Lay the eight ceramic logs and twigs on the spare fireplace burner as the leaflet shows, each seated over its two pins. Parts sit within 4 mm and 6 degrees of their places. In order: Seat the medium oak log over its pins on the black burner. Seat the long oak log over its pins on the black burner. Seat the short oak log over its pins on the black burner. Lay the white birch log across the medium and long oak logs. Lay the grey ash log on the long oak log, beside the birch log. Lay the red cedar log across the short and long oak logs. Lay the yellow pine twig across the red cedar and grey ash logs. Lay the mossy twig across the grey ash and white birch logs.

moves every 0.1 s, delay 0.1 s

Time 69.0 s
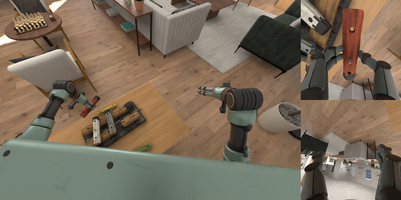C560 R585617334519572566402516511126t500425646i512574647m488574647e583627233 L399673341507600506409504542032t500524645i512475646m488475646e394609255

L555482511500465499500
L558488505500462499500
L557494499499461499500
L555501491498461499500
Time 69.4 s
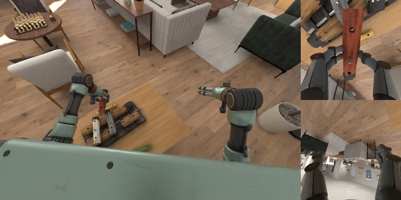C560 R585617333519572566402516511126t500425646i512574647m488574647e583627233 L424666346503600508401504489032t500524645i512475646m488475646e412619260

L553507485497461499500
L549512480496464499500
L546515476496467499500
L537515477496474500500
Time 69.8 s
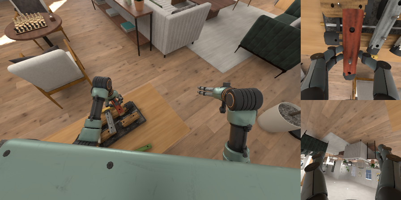C560 R584617333519572566402516511126t500425646i512574647m488574647e582627233 L445670339501600504423504437032t500524645i512475646m488475646e435627258

L527513480496481500500
L516508487498490500500
L508504493499496500500
L503501497
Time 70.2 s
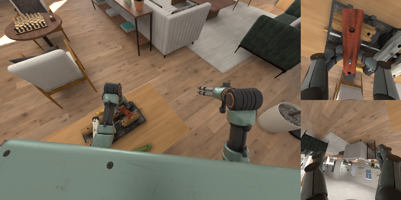C560 R584617334519572566402516511126t500425646i512574647m488574647e582627233 L455675333500600500440500420032t500524645i512475646m488475646e449629252

L501500498500499500500
hold
hold
hold
hold
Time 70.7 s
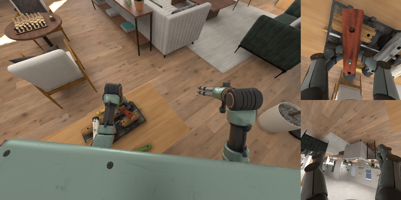C560 R584617334519572566402516511126t500425646i512574647m488574647e582627233 L456675332500600500441500419032t500524645i512475646m488475646e450629252

L502500499
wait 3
L502505498501500501500
L502510498502500501500
L502511498502500500500t500471487m500526490
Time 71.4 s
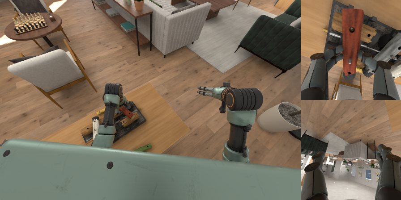C560 R584617334519572566402516511126t500425646i512574647m488574647e582627233 L456676332500600501441500419032t500524645i512475646m488475646e451629252

L501509498
L501509498
L501510499
L501509499
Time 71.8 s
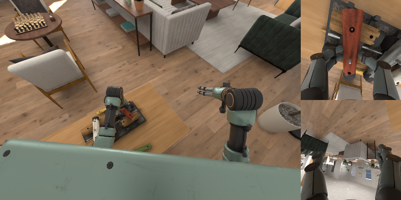C560 R584617334519572566402516511126t500425646i512574647m488574647e582627233 L456680332500600502442502419032t500524645i512475646m488475646e450629250

L501506499
L501502498
L501500498
hold
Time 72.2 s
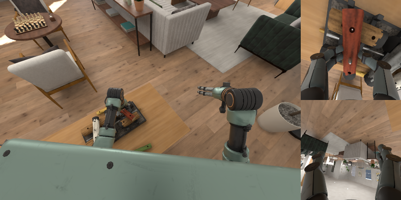C560 R584617334519572566402516511126t500425646i512574647m488574647e582627233 L456683332500600502442502419032t500524645i512475646m488475646e450629250

hold
Lt500478492i500519494m500519494
L501498499t500492498i500507499m500507499
L501495499t500501500i500499500m500499500
L501490499t500502500i500498500m500498500
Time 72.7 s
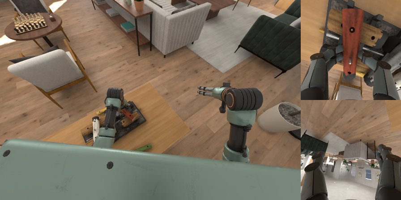C560 R584617334519572566402516511126t500425646i512574647m488574647e582627233 L456683332500600502442502419033t500525645i512475647m488475647e450629250

L500482500500499500500t500503500i500497500m500497500
L497475503500497500500t500503500i500496500m500496500
L485478513500491501500t500509500i500492500m500492500
L472485523499484501500
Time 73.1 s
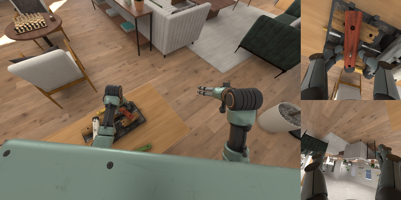C560 R584617334519572566402516511126t500425646i512574647m488574647e582627233 L455676333500600502443502418039t500528645i512472647m488472647e449629251

L461493528499477500500
L453499529499470500500
L451504524499465499500
L451509518500462499500
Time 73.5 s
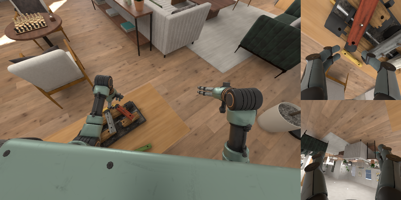C560 R584617334519572566402516511126t500425646i512574647m488574647e582627233 L439672345499600500474500403053t500535645i512466647m488466647e434625264

L455516509501461500500
L460521503501462500500
L471522497500469500500
L482519494500478500500
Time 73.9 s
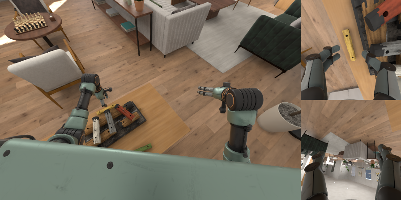C560 R584617333519572566402516511126t500425646i512574647m488574647e583627233 L418679351500600500531500405053t500536645i512465647m488465647e420620269

L491513494501487501500
L497507496501494501500
hold
hold
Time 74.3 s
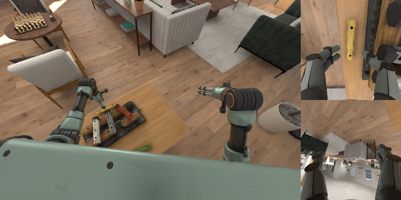C560 R585617333519572566402516511126t500425646i512574647m488574647e583627233 L413685349500600500552500415053t500536645i512465647m488465647e417619268

hold
hold
L501508498t500495500i500505500m500505500
L502517498
L502524498t500495500i500505500m500505500
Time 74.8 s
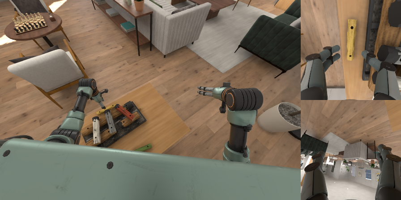C560 R585617334519572566402516511126t500425646i512574647m488574647e583627233 L413687349500600500552500415052t500535645i512466647m488466647e418619268

L501528499t500495500i500505500m500505500
L501530499t500495500i500505500m500505500
L501528498t500495500i500506500m500505500
L501520498t500495500i500506500m500505500
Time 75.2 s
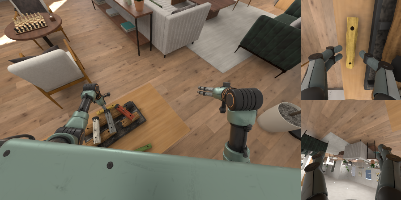C560 R584617334519572566402516511126t500425646i512574647m488574647e583627233 L413700349500600500552500415040t500529645i512472647m488472647e421620271

L501514497t500495500i500506500m500505500
L502506497t500495500i500506500m500505500
Lt500495500i500506500m500505500
L501498497500500500500t500495500i500501500m500505500
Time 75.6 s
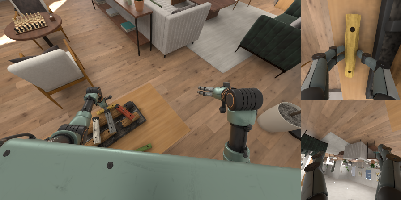C560 R584617333519572566402516511126t500425646i512574647m488574647e583627233 L413707349500600500552500415028t500523645i512479647m488478647e423619273

Lt500499500i500502500m500501500
Lt500488496i500510497m500509497
L500496499t500478490i500519493m500518493
L501490499t500470484i500525489m500524490
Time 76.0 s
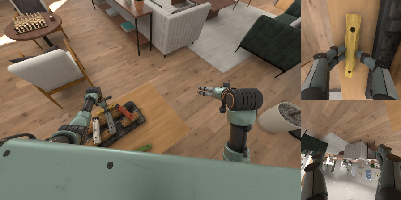C560 R584617333519572566402516511126t500425646i512574647m488574647e583627233 L413706349500600500552500415024t500521646i512480647m488480647e423619273

L503479502
L506468504500501499500t500471485i500525489m500524490
L512456505500502499500
L519449504500503500500i500526489
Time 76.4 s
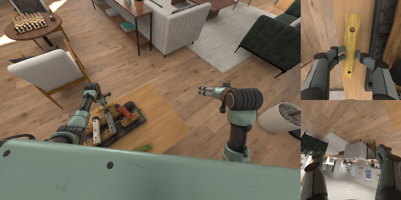C560 R584617333519572566402516511126t500425646i512574647m488574647e583627233 L415696351501600500551499414022t500519645i512481647m488480647e422620271

L526450497499504500500
L531453489499505500500
L533462477499504501500
L535471467500503501500
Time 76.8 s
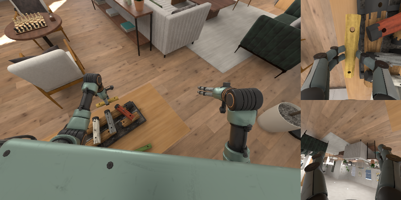C560 R585617333519572566402516511126t500425646i512574647m488574647e583627233 L426675349500600500546500411022t500519645i512481647m488480647e423621268

L533482462
L529490460500501500500
L523496465
L516500474
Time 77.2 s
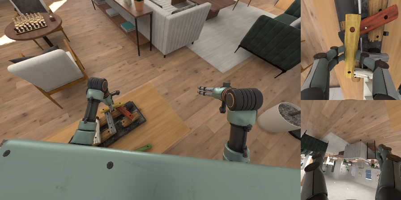C560 R584617334519572566402516511126t500425646i512574647m488574647e582627233 L439667333500600500544501410022t500519645i512481647m488480647e430627256

L510501484499499500500
L505501492
hold
L501500498
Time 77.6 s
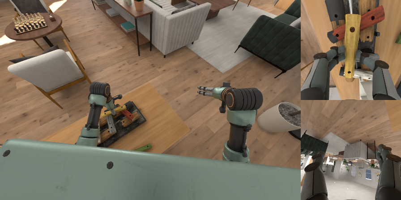C560 R584617334519572566402516511126t500425646i512574647m488574647e582627233 L443668327500600500545500410022t500519645i512481647m488480647e434628249

hold
hold
L502505498501499500500
L503510498
L503511498
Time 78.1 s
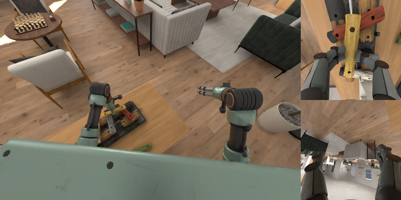C560 R584617334519572566402516511126t500425646i512574647m488574647e582627233 L443669327500600500545500411022t500519645i512481647m488480647e434628249

L502510499
L501510499
L501510498
L501509498
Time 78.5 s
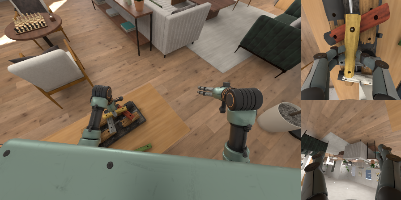C560 R584617334519572566402516511126t500425646i512574647m488574647e582627233 L443673327500600500545500411022t500519645i512481647m488480647e435629247

L502506498
hold
hold
L501500499t500479491i500520492m500519493
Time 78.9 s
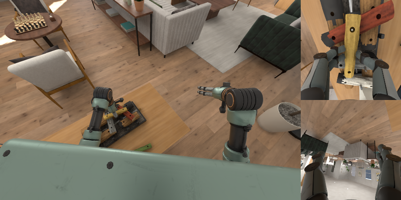C560 R584617334519572566402516511126t500425646i512574647m488574647e582627233 L443676327500600500545500411022t500519645i512481647m488480647e436629247

L501498499t500492498i500507498m500507498
L501494499t500501500i500499500m500499500
L502489498t500502500i500498500m500498500
L504480495501502500500t500503499i500497500m500497500
L508473490501506500500t500503500i500496500m500496500
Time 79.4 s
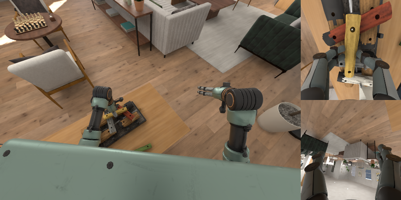C560 R584617334519572566402516511126t500425646i512574647m488574647e582627233 L443674327500600500545500411026t500522645i512479647m488479647e435629247

L517478481502514500500t500512500i500488500m500489500
L525489473502522500500t500512501i500487500m500488500
L526500474500523500500t500510500i500490499
L522508481498519501500t500505500
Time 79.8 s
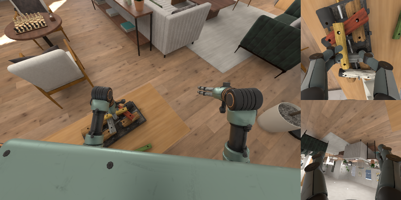C560 R585617334519572566402516511126t500425646i512574647m488574647e582627233 L450665320501600503526503404044t500531645i512470647m488470647e443630240

L515509489498513501500
L508506495498507500500
L503503498
hold
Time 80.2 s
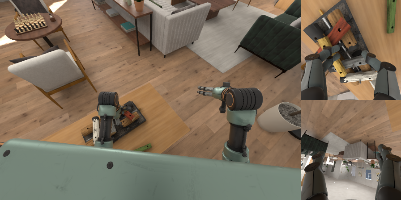C560 R584617334519572566402516511126t500425646i512574647m488574647e581627233 L455668315500600500506500400054t500536645i512465646m488465647e452629236

hold
hold
hold
hold
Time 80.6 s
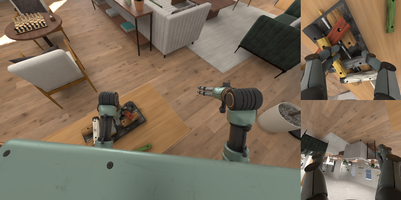C560 R584617334519572566402516511126t500425646i512574647m488574647e582627233 L456668315501600500506500400054t500536645i512465646m488465647e453629236

B499497502
B496489509
B491477519
B487465529
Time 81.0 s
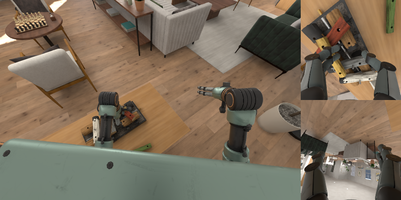C560 R585617333519572566402516511126t500425646i512574647m488574647e583627232 L456668314501600500506499400054t500536645i512465646m488465647e454629235

B484456537
L506498496 B481448543
B479441549
B479440549
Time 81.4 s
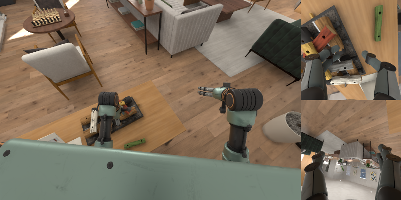C560 R583618333519572566402516511126t500425646i512574647m488574647e575628233 L453668314500600500506500400054t500536645i512465646m488465647e447629235

R486497502 B480443548
B481447545
R495501502 L498502501500500500500 B484453539
B486460533
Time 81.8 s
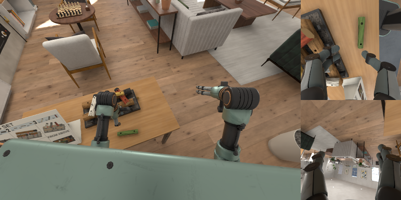C560 R581617335519572567402516511126t500425646i512574647m488574647e569629237 L452668315500600500506500400054t500536645i512465646m488465647e444630237

B489469526
B493480517
B497492508
R490499501
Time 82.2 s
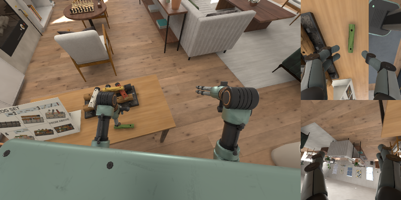C560 R580618335519572566402515511126t500425646i512574647m488574647e565629237 L450668315500600500506500400054t500536645i512465646m488465647e441630238

hold
R495500499500499500500 L498500499
hold
hold
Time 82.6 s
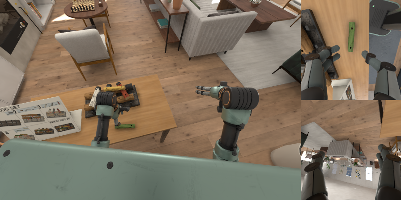C560 R581617334519572566402516510126t500425646i512574647m488574647e570629235 L452668315500600500505500400054t500536645i512465646m488465647e445629236

hold
R496499500
hold
hold
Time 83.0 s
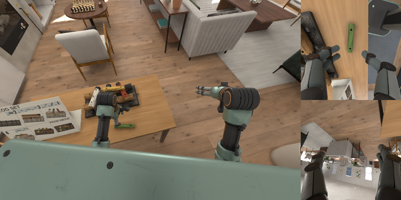C560 R580617334518572567402515510126t500425646i512574647m488574647e569629236 L451668315500600500506500400054t500536645i512465646m488465647e443629237

R497500499 L499512499t500497500i500503500m500504500
L500524499t500495500i500505500m500505500
L500535498m500505500
L498542499t500496500i500505500m500505500
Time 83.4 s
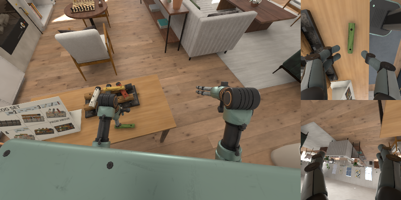C560 R581617334518572566402516510126t500425646i512574647m488574647e570629235 L452673315500600500506500400050t500534645i512467646m488467647e444629235

L497546500500501500500t500497500i500502500
L498547500t500489498i500508499m500509498
L499543499t500497500i500502500m500503500
L499539499t500501500m500499500
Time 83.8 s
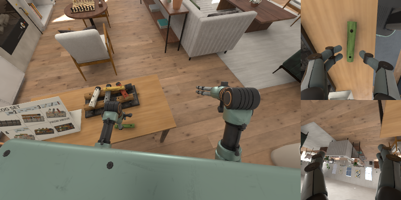C560 R581617334518572566402516510126t500425646i512574647m488574647e570629235 L452692315500600499505499400039t500528645i512471646m488473647e443629235

L499528499
L499517499
L499508498
hold
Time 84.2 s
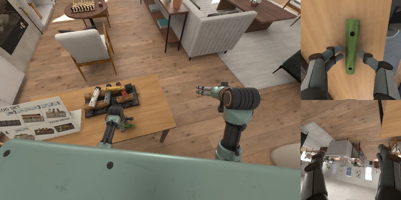C560 R581617334518572566402516510126t500425646i512574647m488574647e570629235 L452705315500600499505499400039t500528645i512473646m488473647e442630236

hold
hold
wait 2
L497501500
hold
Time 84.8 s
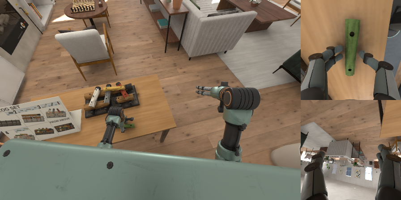C560 R581617334518572566402516510126t500425646i512574647m488574647e570629235 L452706315500600500505500400039t500529645i512473646m488472647e442630236

hold
L498501499
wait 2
Lt500496500i500504500m500505500
L499501499
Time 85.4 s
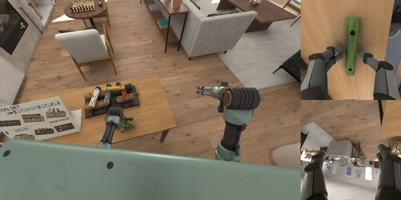C560 R581617334518572566402516510126t500425646i512574647m488574647e570629235 L451706315500600500505500400039t500529645i512473646m488472647e442630237

Lt500496500i500505500m500505500
L499501499t500496500i500504500m500505500
Lt500496500i500504500m500505500
Lt500496500i500504500m500505500
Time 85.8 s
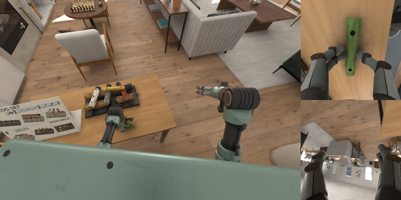C560 R581617334518572566402516510126t500425646i512574647m488574647e570629235 L451706315500600500505500400030t500524645i512477646m488478647e442630237

Lt500501500i500504500m500505500
L499500499i500501500m500500499
L499496499t500489497i500507498m500508497
L498490500t500476491i500516494m500516494
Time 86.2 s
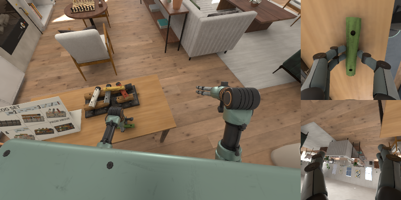C560 R581617334518572566402516510126t500425646i512574647m488574647e570629235 L451706315500600500505500400027t500524645i512480647m488481647e442630237

L494480505t500469485i500522490m500522491
L489469513501501500500i500523490m500523490
L482462524502502500500m500524490
L475459534502503501500t500472486
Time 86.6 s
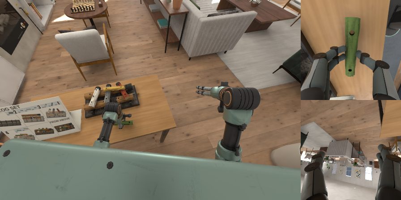C560 R581617334518572567402516510126t500425646i512574647m488574647e570629236 L448695319500600501504501400022t500520644i512481646m488481646e440630238

L470462539501503501500
L468465541500503501500
L464467543500502501500
L461471543
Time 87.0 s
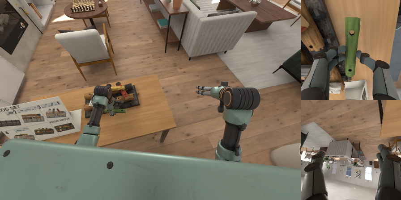C560 R581617334518572566402516510126t500425646i512574647m488574647e570629235 L436679337498600502499502400022t500520644i512481646m488481646e429628252

L458475542500498501500
L457480539500496500500
L456485537500494499500
L458492531500493499500
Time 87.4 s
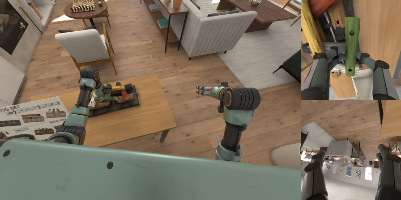C560 R581617334518572566402516510126t500425646i512574647m488574647e570629235 L417669356498600501503501400022t500520644i512481646m488481646e417620272

L467497521499494499500
L477500512500495499500
L487502506500497499500
L492502502
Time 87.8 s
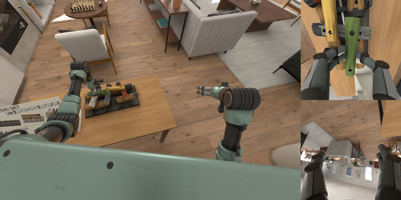C560 R581617334518572566402516510126t500425646i512574647m488574647e571629235 L405668364500600500511500401022t500520644i512481646m488481646e411611283

hold
hold
L499500498501499500500
hold
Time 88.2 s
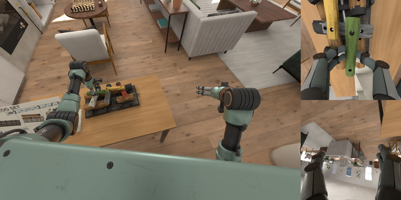C560 R581617334518572566402516510126t500425646i512574647m488574647e571629235 L404668365500600500512500401022t500520644i512481646m488481646e411610284

L499501498500500500500
hold
L499500498
L498500498
L498505498
